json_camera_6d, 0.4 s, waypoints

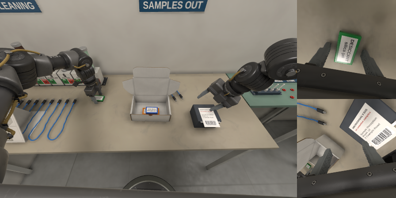R 273 16 546, -29 41 86, 66 74 -13, 70. L -334 -10 768, 0 65 76, 9 -75 65, 70. Base. Head 2 49. Camera 592, 0 -65 -76
{"right": {"position": [0.273, 0.016, 0.546], "rotation": [0.689, -0.537, 0.488, 0.665, 0.736, -0.129], "gripper": 0.070}, "left": {"position": [-0.334, -0.010, 0.768], "rotation": [-0.996, -0.064, 0.057, 0.085, -0.754, 0.651], "gripper": 0.070}, "base": [0.000, 0.000, 0.000], "head": [0.036, 0.862]}

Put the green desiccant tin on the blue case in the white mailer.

{"right": {"position": [0.273, 0.016, 0.546], "rotation": [0.689, -0.537, 0.488, 0.665, 0.736, -0.129], "gripper": 0.070}, "left": {"position": [-0.334, -0.010, 0.767], "rotation": [-0.996, -0.065, 0.058, 0.087, -0.754, 0.651], "gripper": 0.040}, "base": [0.000, 0.000, 0.000], "head": [0.036, 0.862]}
